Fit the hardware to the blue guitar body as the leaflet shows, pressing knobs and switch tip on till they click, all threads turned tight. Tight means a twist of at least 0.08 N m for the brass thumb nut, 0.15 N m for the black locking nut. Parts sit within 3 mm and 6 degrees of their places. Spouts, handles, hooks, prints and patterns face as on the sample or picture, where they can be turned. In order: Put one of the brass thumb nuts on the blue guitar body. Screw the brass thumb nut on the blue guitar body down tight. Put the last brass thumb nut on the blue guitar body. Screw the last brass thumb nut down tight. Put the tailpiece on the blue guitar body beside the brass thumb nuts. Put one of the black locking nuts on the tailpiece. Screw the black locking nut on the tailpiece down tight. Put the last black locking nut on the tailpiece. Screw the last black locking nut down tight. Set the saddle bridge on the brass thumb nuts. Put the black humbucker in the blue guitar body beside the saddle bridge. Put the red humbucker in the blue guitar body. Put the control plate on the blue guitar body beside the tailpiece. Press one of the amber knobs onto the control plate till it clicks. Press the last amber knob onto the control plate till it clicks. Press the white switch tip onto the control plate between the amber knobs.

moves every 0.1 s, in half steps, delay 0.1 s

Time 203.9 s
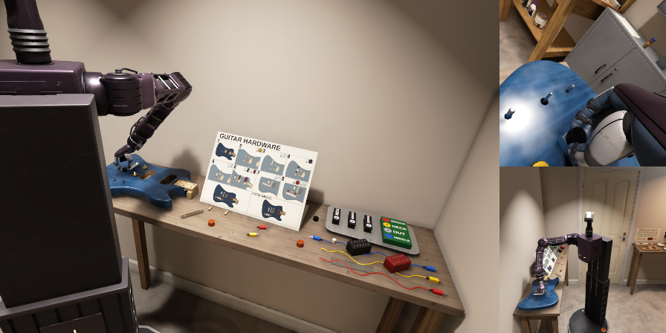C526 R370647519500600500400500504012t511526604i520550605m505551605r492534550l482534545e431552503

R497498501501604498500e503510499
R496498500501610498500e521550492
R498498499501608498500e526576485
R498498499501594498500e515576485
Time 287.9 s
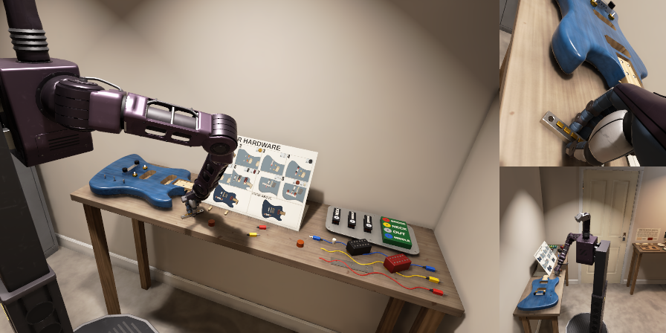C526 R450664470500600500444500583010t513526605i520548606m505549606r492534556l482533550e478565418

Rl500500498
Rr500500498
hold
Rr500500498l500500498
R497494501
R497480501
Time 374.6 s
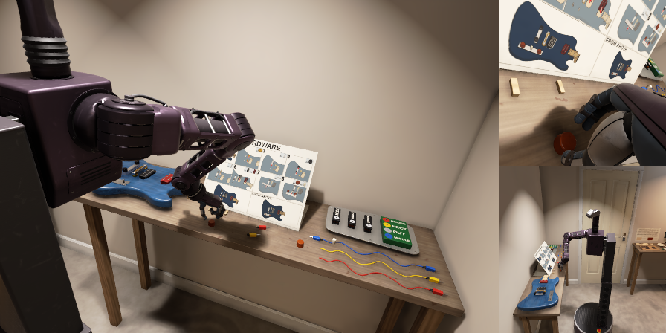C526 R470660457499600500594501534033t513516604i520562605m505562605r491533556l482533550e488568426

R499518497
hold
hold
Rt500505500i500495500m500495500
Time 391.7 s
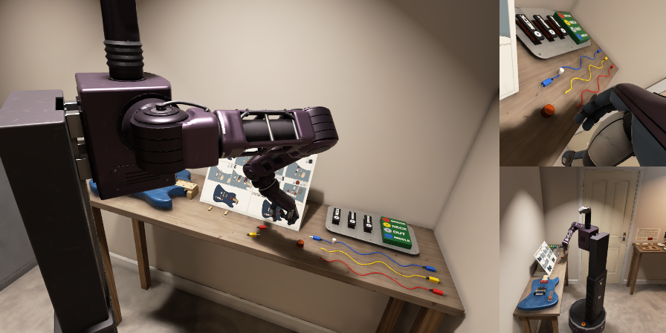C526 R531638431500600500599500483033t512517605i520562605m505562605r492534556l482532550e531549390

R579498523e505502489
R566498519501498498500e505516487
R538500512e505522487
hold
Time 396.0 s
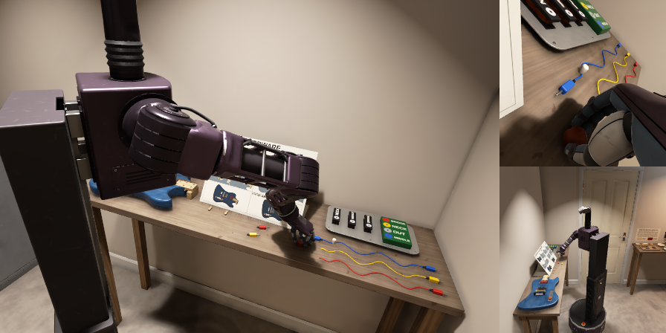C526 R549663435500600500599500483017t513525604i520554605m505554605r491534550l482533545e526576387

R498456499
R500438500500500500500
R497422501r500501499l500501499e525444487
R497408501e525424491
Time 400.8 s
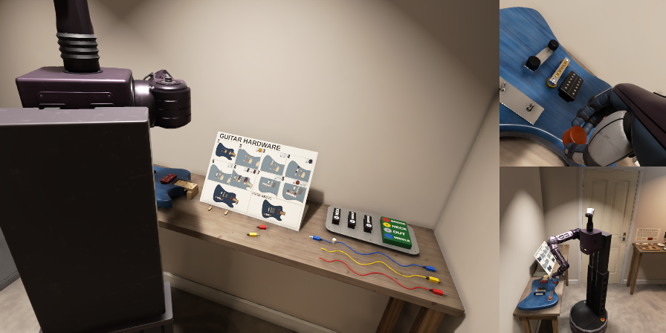C526 R384637488500600500537500593017t514525604i520554605m505554605r492536547l482535543e422550483

B500500517
B500500509
hold
hold
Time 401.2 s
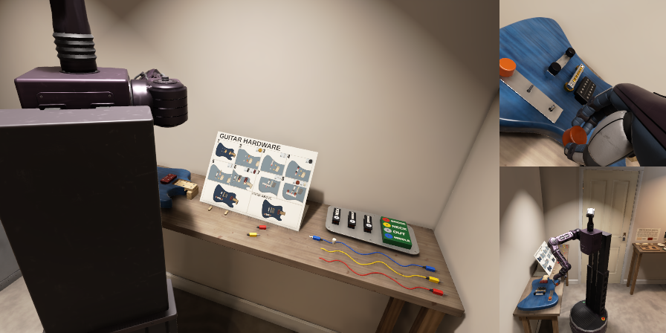C526 R379637486500600500533500594017t514525604i520554605m505554605r492536547l482535543e419550483

Rt500510498
hold
hold
R490500528
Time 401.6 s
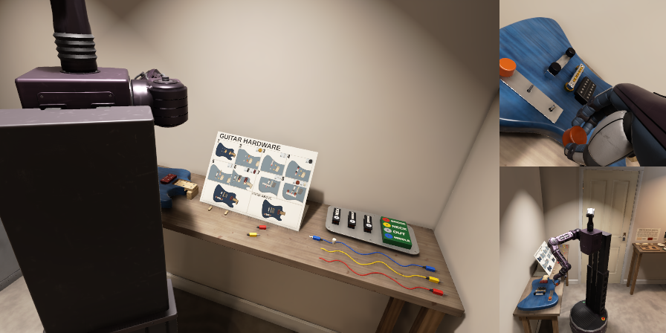C526 R379637486500600500533500594017t513524604i520554605m505554605r492536547l482535543e419550483

R480500557
R476498572
R478498567e498500499
R485498541
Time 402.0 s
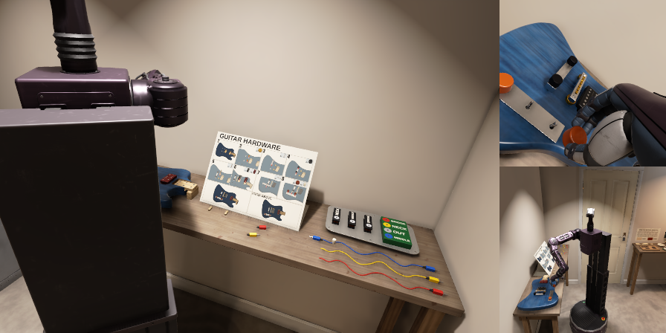C526 R376637497500600500533500594017t513525605i520554605m505554605r492536547l482535543e420551483

R493498517
R498498499
hold
hold
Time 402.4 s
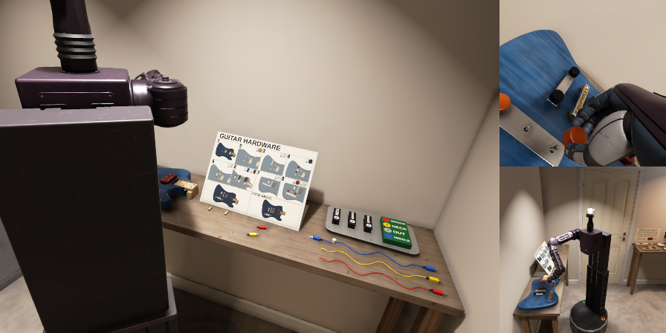C526 R375637501500600500533500594017t513525605i520554605m505554605r492536547l482535543e419551483

R499516497502500501500
R500532496
R502538496
R502530496
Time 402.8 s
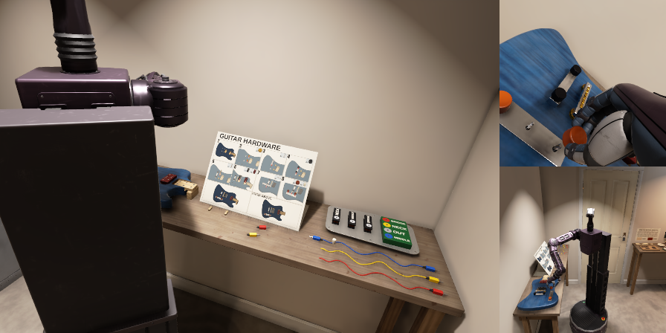C526 R375641501500600500533500594017t513525605i520554605m505554605r492536547l482535543e419554482

R501522498
R499514497
R499510497
R499508497
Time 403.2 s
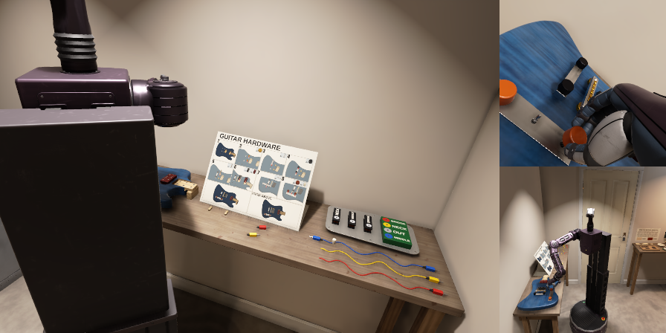C526 R375645501500600500533500594017t513525605i520554605m505554605r492536547l482535543e418557482

R499508497
R499506497
R499504497
hold
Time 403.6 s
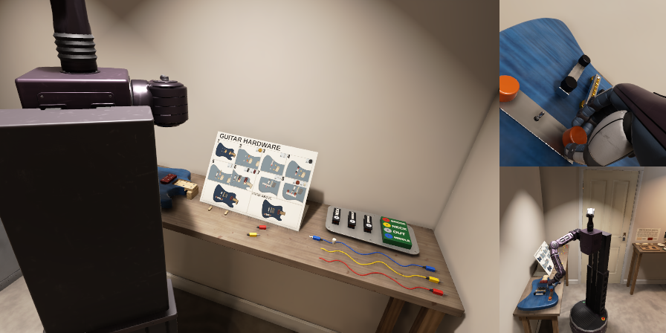C526 R375647501500600500533500594017t513525605i520554605m505554605r492536547l482535543e418559481

hold
hold
R501502498t502520493i498489497m500491496r500500501l500499501
R501506498t504532484i497482493m499484492r500499501
R501510498t505538478i497479491m499481490
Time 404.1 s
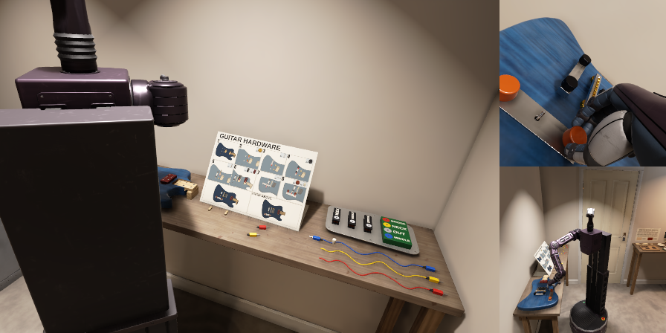C526 R375648501500600500533500594016t513525604i520554605m505554605r492536547l482535543e418559481

R499510497
R500510500i494480491m500481490r500501499e507516499
R501510503t504535480m502480490e509520499
R503512503t504533481i491485493m502478488l500501499
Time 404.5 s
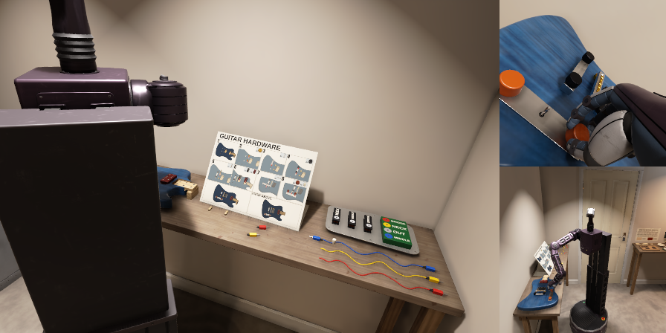C526 R375649500500600500533500594009t513530603i526547603m504556606r492536548l481534543e418562481

R502518505m499477489
R504520506m499474486
R505522504
R505524504i492490495m502479490
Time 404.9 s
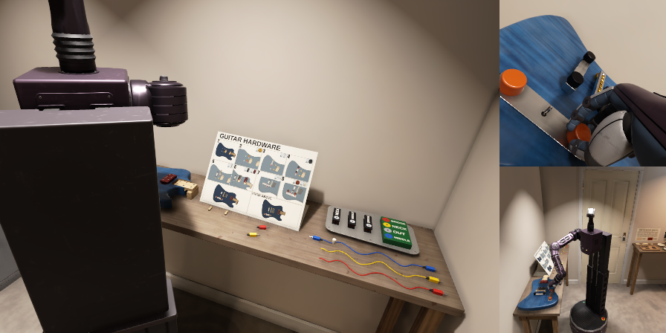C526 R374650500500600501533499594008t512530603i525546603m502555605r492536547l481535543e418563480

R504528506
hold
Ri494486494m498475488
hold
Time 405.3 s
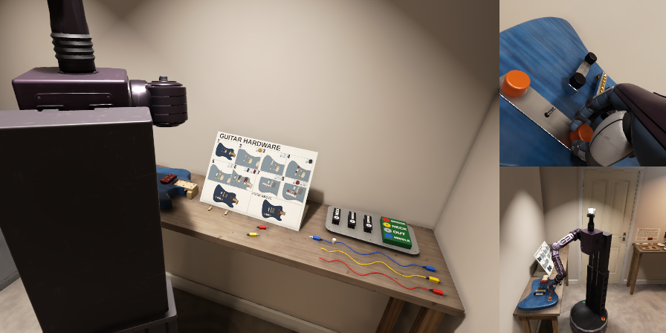C526 R373650500499600502533499595010t508530602i520547603m511558606r492536547l481535542e418564480

hold
hold
R512510503t507528486i496495497m496480492
R512498503t506520492i497499499m496484495
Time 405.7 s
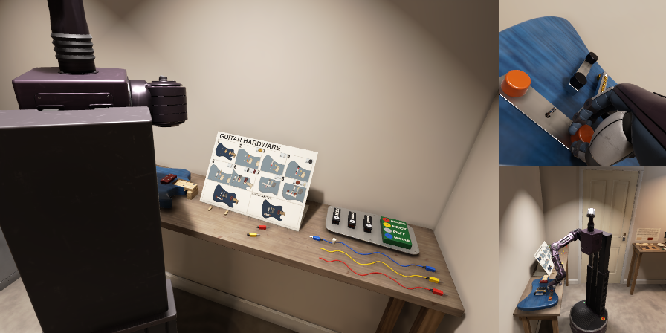C526 R373651500499600502533499595008t509529602i521543602m508558605r492536547l481535542e418564480

R512494503t505514496i498501500m497487496
R514492502t505510497i499501500m499488496
R515492500t505508498i499502501m500490497
R515490500t504506499i499502501m499492498
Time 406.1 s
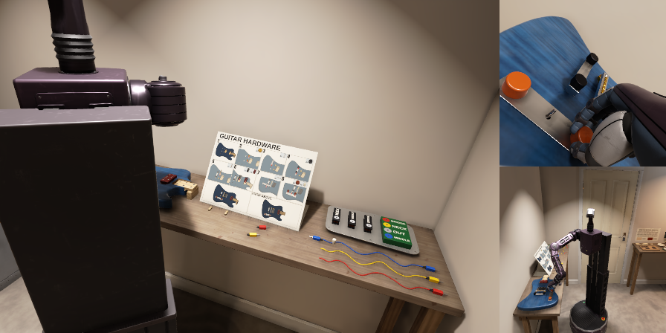C526 R373650501499600500532500595011t509528603i520546603m506558606r492536547l481535542e419563481

Rt502505499i499502501
Rt501504499i499502500m499492497
Rt501503499m500493497r500499501l501499501
Rt500502499i499502500
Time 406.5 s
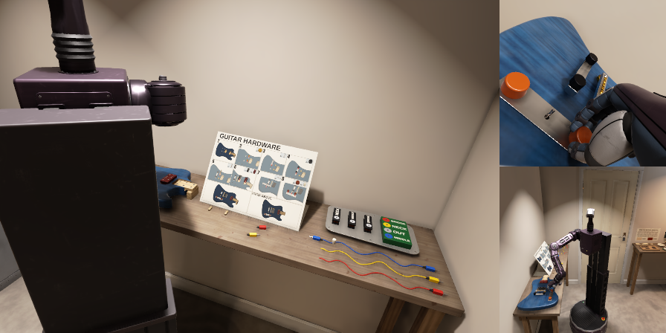C526 R373650500499600500532500595013t511528604i520548604m506558607r492536547l481535543e419562481

Rm500494498r500499502l501499502
Rt500501500i500501500m500497499r500500501l500500501
Ri500499500m499500500r500501499l500501499
Rt500498500i500502500m500502500l500500499
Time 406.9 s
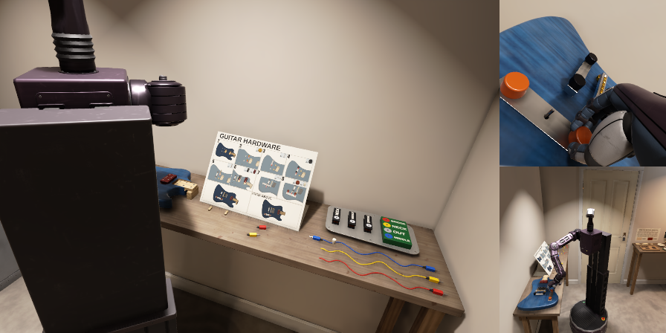C526 R373650500499600500532500595014t511527604i520549604m506558607r492535549l482534544e419562481

Rt499496500i500504500m500504500l500500499
Rt500493500i500509500m500506499r500499501l500499501
Rt501493500i500510500m500502499r500498504
Ri499509500m500499499r499500504l500499504
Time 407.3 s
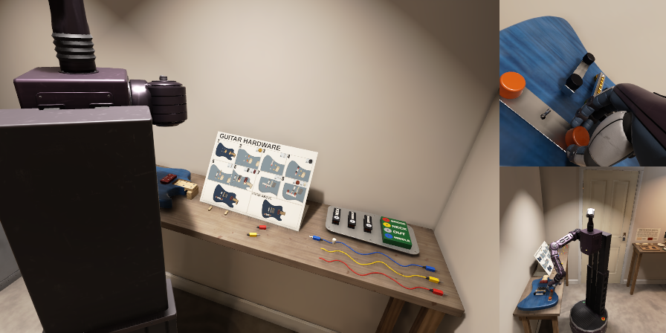C526 R375649501500600500533500594023t511523604i521554605m506563607r492536548l482534543e420562481

Ri499504500r500499503
Rt501499501i499500501r500500502
Rm499499500
Rr500500502l501500501
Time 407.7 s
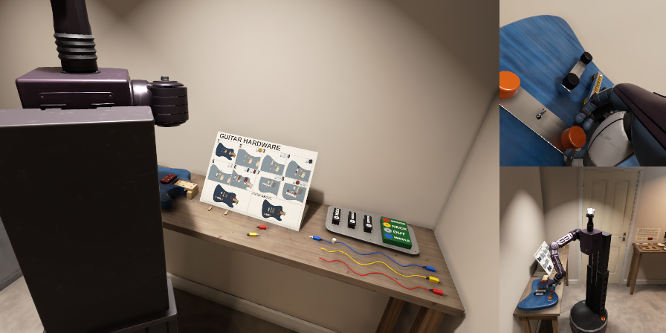C526 R375649501500600500533500594031t512518604i520561605m506562606r492535552l481533547e420562481

hold
Rr500500502l500500501
Rt500506500i500494500m500494500r500499502l500499502
hold
Rt500506500i500494500m500494500
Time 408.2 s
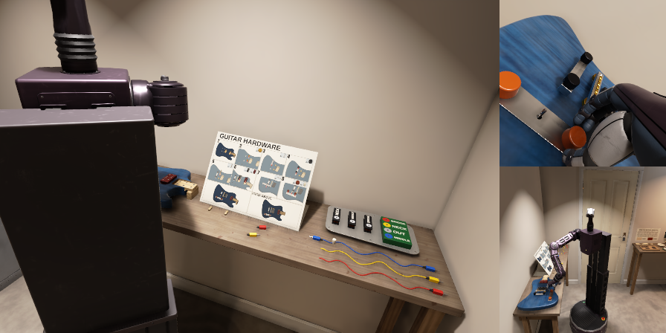C526 R375649501500600500533500594025t513521605i520558606m505558606r492534555l482533549e420562481

Ri500493500m500494500
Rt500500499i500493500m500494500
Rt500504499i499497499m500498499
Rt500508498i499498498m500498498r500500499l500501499
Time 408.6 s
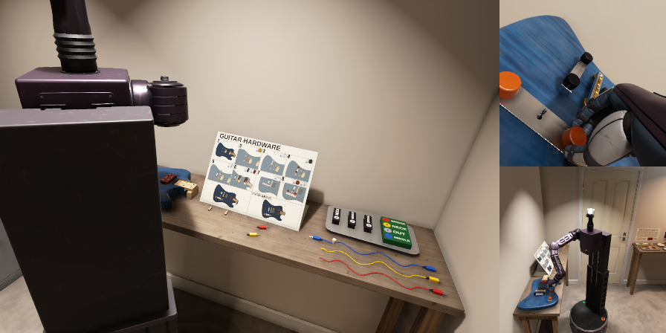C526 R375649501500600500533500594019t513522605i521553606m505554606r492534555l482532550e420562481

R498498495r500500498l501501498
R499494497t501507499r500500497
R499492497i499497499l500500498
R501490498
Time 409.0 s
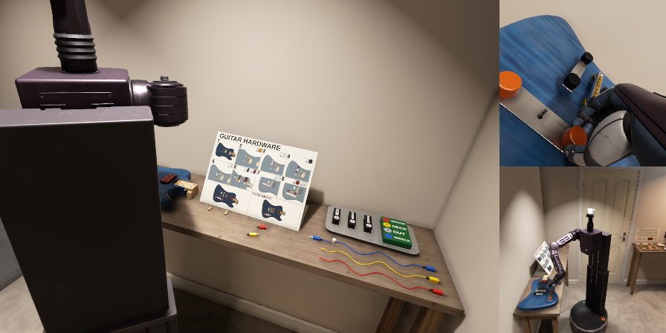C526 R375649501500600500533500594018t512523605i520554605m505554606r492534553l483533548e420562481

hold
Rr500501499l500501499
R499494497
hold
hold
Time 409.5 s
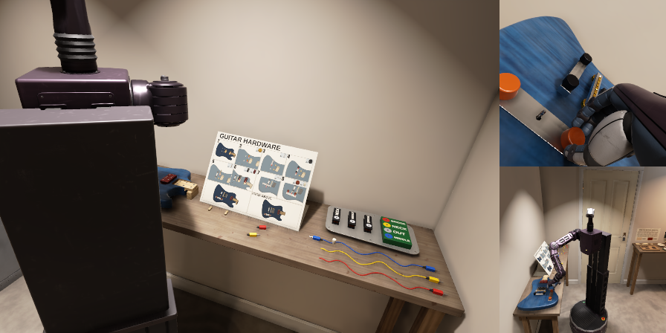C526 R375648501500600500533500594019t513523605i520554605m505554605r492535552l482534546e420561481

Rt500503500i500498500m500499500
Rt501500500i501500500m500499500
Rt500498500i500502500m500502500
Rt500496500i500504500m500504500
Rt500494499i499506499m500507499r500500501l500500501
Rt500496500i500504500m500505500r500500502l500499502
